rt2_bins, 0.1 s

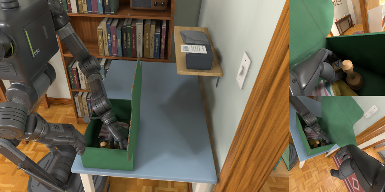R 315 -379 1035, 0 0 -100, 77 64 0, 44, tips 15 17 124, 21 76 125, 4 76 125, -13 77 121, -28 79 110. L 420 -189 796, 11 -37 -92, -83 48 -29, 41, tips 15 -21 124, 21 -77 125, 5 -76 125, -12 -71 122, -28 -72 110. Base. Camera 616 -801 1623, -11 78 -62, 99 15 1

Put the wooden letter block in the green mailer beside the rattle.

0 128 128 128 128 128 128 139 128 128 128 128 128 128 128 128 128 128 128 128 128 128 128 128 128 128 128 128 128 149 128 128 128 128 128 128 128 129 128 128 128 128 128 128 128 128 128 128
